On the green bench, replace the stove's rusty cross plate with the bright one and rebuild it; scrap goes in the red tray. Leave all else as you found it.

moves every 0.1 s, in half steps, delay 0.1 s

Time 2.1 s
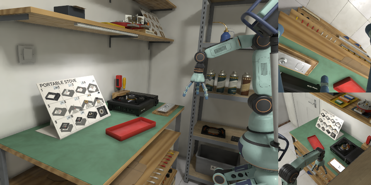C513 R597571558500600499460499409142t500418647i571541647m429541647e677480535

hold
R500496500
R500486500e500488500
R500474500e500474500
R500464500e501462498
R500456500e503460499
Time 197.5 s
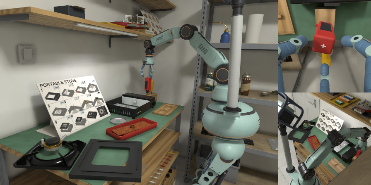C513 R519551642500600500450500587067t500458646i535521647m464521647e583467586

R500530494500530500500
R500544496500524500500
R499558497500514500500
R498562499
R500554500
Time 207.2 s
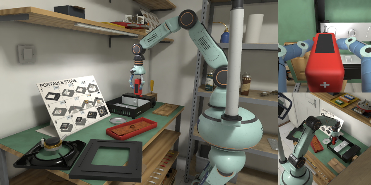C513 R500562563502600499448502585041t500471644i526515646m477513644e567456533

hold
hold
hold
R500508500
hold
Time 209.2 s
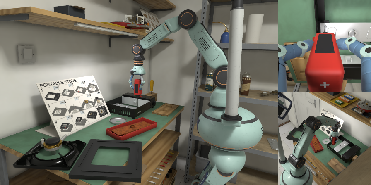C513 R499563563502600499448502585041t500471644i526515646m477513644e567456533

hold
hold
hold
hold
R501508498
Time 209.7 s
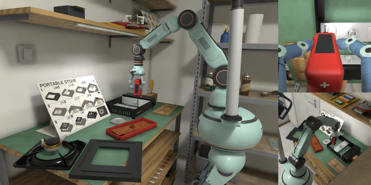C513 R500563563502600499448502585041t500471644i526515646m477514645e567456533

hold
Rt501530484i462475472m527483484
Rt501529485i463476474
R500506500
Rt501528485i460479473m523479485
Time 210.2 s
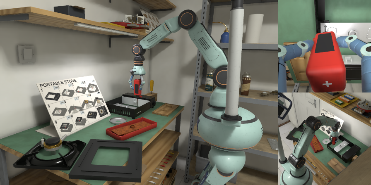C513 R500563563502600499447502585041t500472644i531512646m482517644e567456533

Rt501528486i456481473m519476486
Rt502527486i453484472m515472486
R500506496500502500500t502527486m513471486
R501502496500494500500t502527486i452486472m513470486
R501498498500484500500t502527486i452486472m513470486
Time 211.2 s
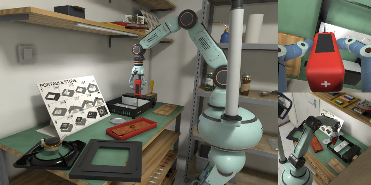C513 R500563563502600500425501566041t500471644i525516646m477513645e567456533

R502496501498480499500t502530485i460478470m525478483
R502496501498482499500t502530484m527480483
R502496501500484500500t502530484m529482483
R502494501500486500500t501530484i465474471m530484483
R503494499500488500500t501530484m532485483
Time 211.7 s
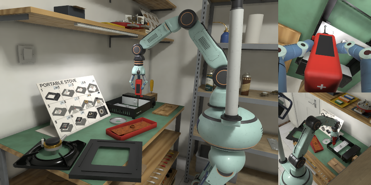C513 R500563563502600500413502550041t500471644i519519645m471508645e568456533

R501494498500490500500t501530485i468472472m533487483
R500494500498492499500t501530485i468471472m534488483
R500492500t501530485i469470472m534489483
R500492500
Rt501530484i469469471m535489482
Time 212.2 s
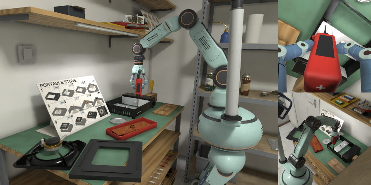C513 R500561563502600500410502543041t500471644i519519645m471509646e568456533

hold
Rt501530484i470468471m535490482
Rt501530484i471468472m535491482
R499494502i472468474
R492482510502504501500
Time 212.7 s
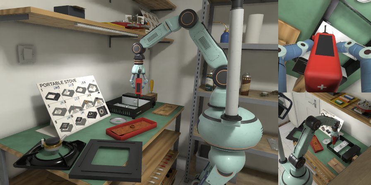C513 R500561563502600500410502543041t500471644i522517645m473511645e568456533

R477470521502510501500
R452476544501524503500t501530484m530488484
R426492566500536504500
R412498582500544504500
R412498582502544505500t501530485i464473473m527486485
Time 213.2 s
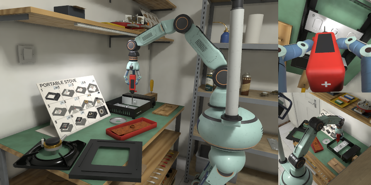C513 R487557575501600500421500561041t500471644i527514646m478514645e562462537

R413496579502542507500
R416496576502542507500
R431498564502534505500
R448498547502526505500t501530484i464473472m526485485
R471496526500514504500
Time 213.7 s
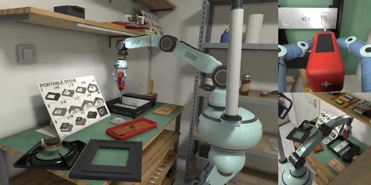C513 R466556594497600501448498585041t500471644i527514646m478514645e545489550

hold
hold
R500498500502500501500
hold
Rt501530485i463474472m525485486
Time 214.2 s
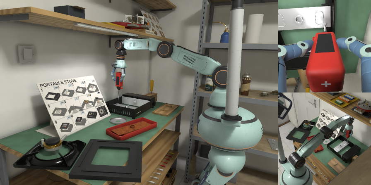C513 R464556597496600502451497587041t500471644i527514646m478514645e542498553

hold
R497508501
R495520502t501530485i462473470
R497522503t501530484
R499514502
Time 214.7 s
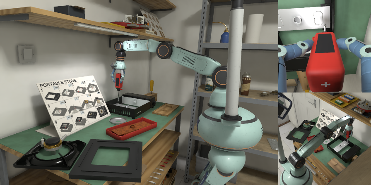C513 R463559597496600502451497587041t500471644i526515646m478514645e542500553

R500510500
R500510500
R500510500
R500508500
R500508500
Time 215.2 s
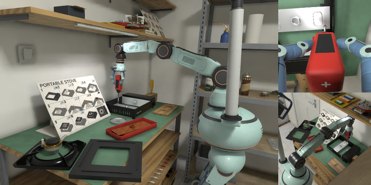C513 R463562597496600502451496587040t500471644i526515646m477514645e541500553

R498510499
Rt501530484i463473471m525485486
Rt501529485
R499510502
Rt501530484
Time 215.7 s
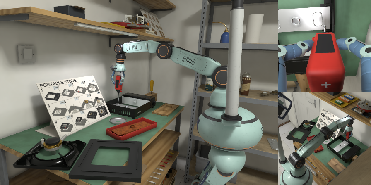C513 R463563597496600502451496587040t500471644i526515646m477513645e541500553

Rt501529485
Rt501529485
Rt501529485
Rt501529485m524486487
Rt501529485
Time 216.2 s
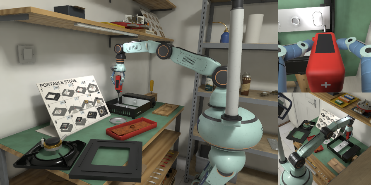C513 R463563597496600502451496587040t500471644i526515646m477513645e541500553

Rt501529485
Rt501529485
Rt501529485
Rt501529485
Rt501529485
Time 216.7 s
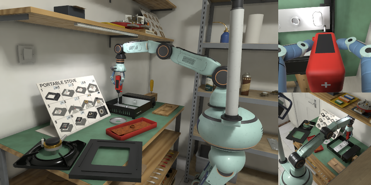C513 R463563597496600502451496587040t500471644i526515646m477513645e541501553

Rt501529485
R500508500t501529485
Rt501529485i463473470
Rt501529485
R497508501t501529485i463473471
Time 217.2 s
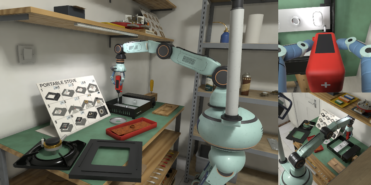C513 R463563597496600502451496587040t500471644i526515646m477513645e541500553

Rt501529485
Rt501529485
R500508500t501529485
Rt501529485
Rt501529485
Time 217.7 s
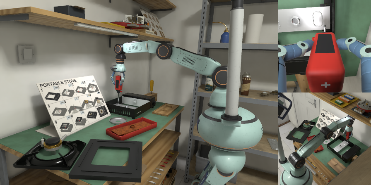C513 R463563597496600502451496587040t500471644i526515646m477513645e541501553

Rt501529485
Rt501529485
R498510499t501529485
Rt501529485
Rt501529485
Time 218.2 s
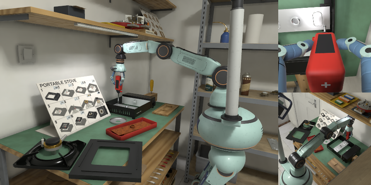C513 R463563597496600502451496587040t500471644i526515646m477513645e541500553

R499510502t501529485
Rt501529485
Rt501529485
Rt501529485
Rt501529485
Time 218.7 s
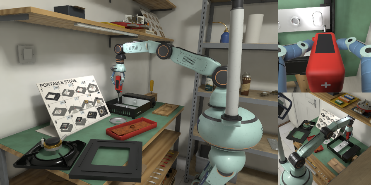C513 R463563597496600502451496587040t500471644i526515646m477513645e541500553

Rt501529485
Rt501529486
Rt501529486i464472471
Rt501529485
Rt501529486
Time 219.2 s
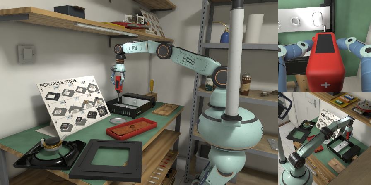C513 R463563597496600502451496587040t500471644i526515646m477513645e541501553

Rt501529486
Rt501529486
Rt501529486
Rt501529486
Rt501529486
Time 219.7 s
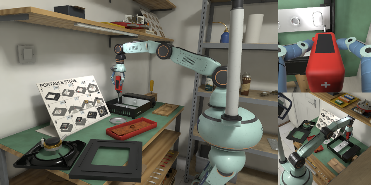C513 R463563597496600502451496587040t500471644i526515646m477513645e541501553

Rt501529485
Rt501528486m523486487
Rt501528486i464473472
Rt501528486
Rt501528486
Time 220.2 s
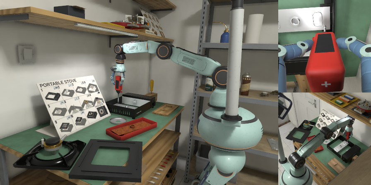C513 R463563597496600502451496587041t500471644i528514646m479514644e541501553

Rt501528486i462475472m520484488
Rt502528487i460477472m518482489
Rt502527487m515480490
Rt502527487i455481471m512477489
Rt502526487i453483471m510474489
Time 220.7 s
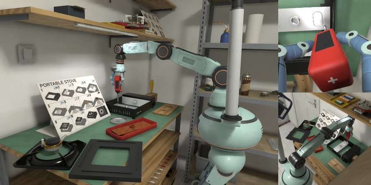C513 R463564597496600501450497586042t500473643i536508646m488519643e541501553

Rt502526487i452484471m509473489
Rt502526488m509472489
Rt502526488i451485471m509471488
Rt502526488m509470488
R500504500500500500500t502526487i451486470
R500500500500488500500t502526487i450486469m509469487
R500498500503480499500t502526487i449486467m509468486
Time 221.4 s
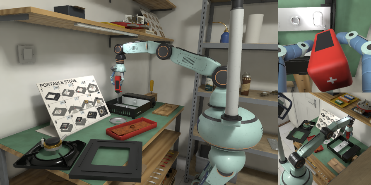C513 R463564597496600501448497585041t500472644i535509646m487518643e541501553

R500496500503476499500t502526488i449484467
R501496498500474500500t502527488i451483468m514470485
R503496499500474500500t502527487
R504496501502478501500t502529486m519473484
R502496501502480501500t502530485i458480469m521476484
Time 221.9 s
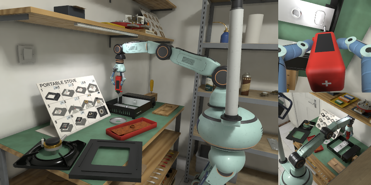C513 R463563597497600502427496569040t500471645i526515646m477512645e541501553

R502496501500482500500t502530484m523478483
R502496501500484500500t502530484i462477469m525479483
R502494501500486500500t502530485m527481484
R501494498500488500500t502530484i465475470m528483483
R501494498500490500500t501530485i467473471m530485484
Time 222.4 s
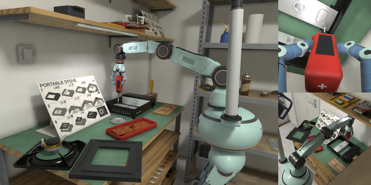C513 R463563597497600502415496553040t500471644i519519644m471507645e541501553

R501492498500492500500t501530485m531486484
R503490499500494500500t501530485i469471471m532488484
R503488499t501530484m533489484
R502492501t501530484i470470471m533490483
Rt501530484i470469471
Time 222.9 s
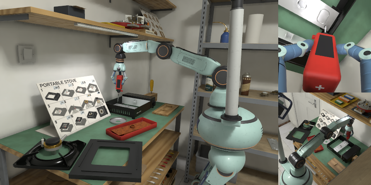C513 R463562597497600502412496547041t500471644i518519644m470507646e541500553

R500498500t501530485i471468471m534491484
hold
Rt501530484i471467471m534492483
R507490498t501530484i472467472
R518472498500502500500i473468473m534492483
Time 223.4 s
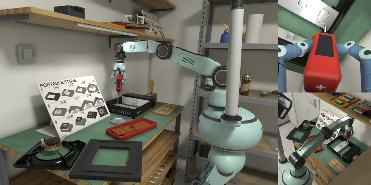C513 R463561597497600502412496547040t500471644i519518644m472508646e541501553

R542462496500508500500
R573468493500514500500
R598472489498516499500t501530484i467470473m528488485
R611472488498518499500
R615474489498520499500
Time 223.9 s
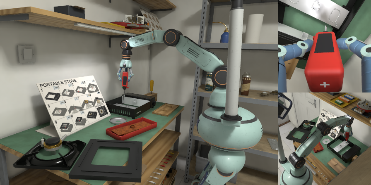C513 R478554595497600502416496555040t500471644i527514645m478513645e553477549

R617474490498520499500
R614474493497520497500t501530485m524486486
R603476510497522497500
R582482537497522497500
R551490576499522497500
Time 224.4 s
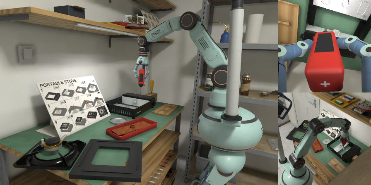C513 R510547595497600502430497571040t500471645i528514645m479513645e577454543

R524498607499520497500
R513500620499520497500
R512500622499522497500
R514506618501522498500t501530485i464473473
R513512609500518500500
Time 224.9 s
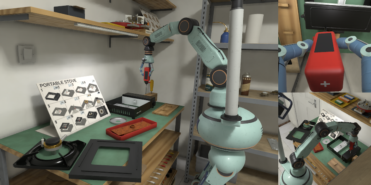C513 R517547621499600500444499583040t500471644i528514645m479513645e574464557

R510518587500514500500
R507518560501510498500
R504510529503506499500t501530484i464473472m523486486
hold
R501496498
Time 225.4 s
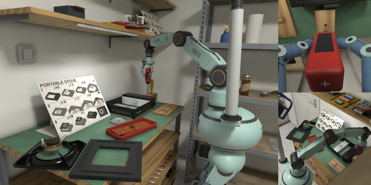C513 R519551642500600500454500589040t500471644i527514645m479513645e571479572

Rt501530485i463473472m523486487
hold
Rt501530485
R500500500t501530484i463473471
R500504500
R502510501t501530484m522486487
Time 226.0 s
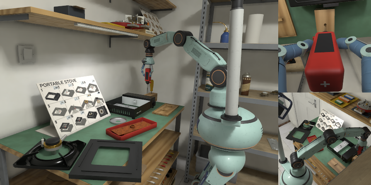C513 R519551642500600500454500589040t500471644i527514645m478513645e571479572

R502512501t501530484
R500512500t501530484
R500516500t501530484i463473471
R500514500t501530484
R500506500t501530484
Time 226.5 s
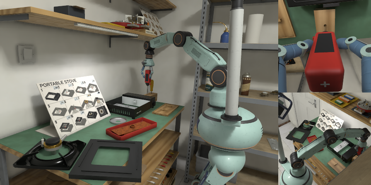C513 R520555642500600500454500589040t500471644i527514645m478512645e570480572

R501500498t501531484i462473470
Rt501531484
Rt501530484
R500504500t501531484
R499524502498500499500t501531484
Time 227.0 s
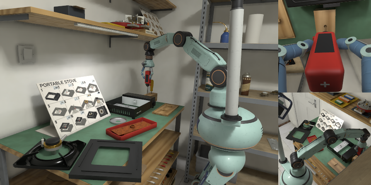C513 R520556642500600500454500589040t500471644i527515645m478512645e570480572

R497542501499502497500t501531484
R497550501t501531484
R498548499t501531484m522487488
R500536500t501531484
R500522500t501531484i463472470
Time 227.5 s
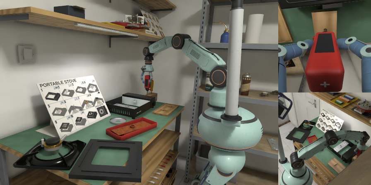C513 R519567642501600500455501589040t500471644i526515645m478512645e569484574

R500508500t501531484
Rt501531484
Rt501530484
Rt501530484
R500500500t501521491i472481484m515491493
Rt500505499i493495498m504498499
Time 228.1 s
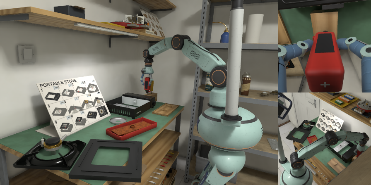C513 R519570642501600500455501589040t500471644i526515645m478513645e568485574

Rt500499500i501500500m499501500
Rt500496500i503501500m498502500
Rt500493500i506502500m493505500
Rt500488501i509504500m487508500
Rt500491502m490506501
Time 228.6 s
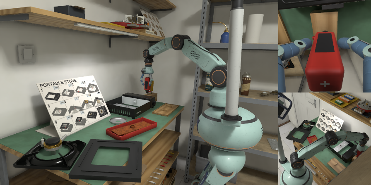C513 R519570642501600500455501589052t500465645i531517646m473516646e568485574

Ri504503501
Rt500499501
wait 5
R500492500
R500470500
R500448500
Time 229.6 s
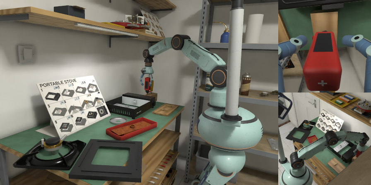C513 R519570642501600500455501589067t500458647i536521647m464520646e568485574

R500438500
R500436500
R500442500
R502456501
R502478501
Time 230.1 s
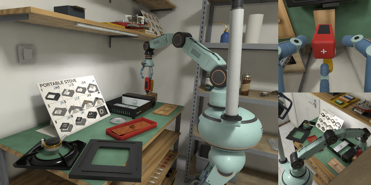C513 R519554642501600500455500589067t500458647i536521647m464520646e570481572

R500494500
hold
hold
R511494493500484500500t500492500i507504500m492504500
R522490487500466500500t500480500i517510500m482510500
R532490482501452503500t500470500i527515500m473516500
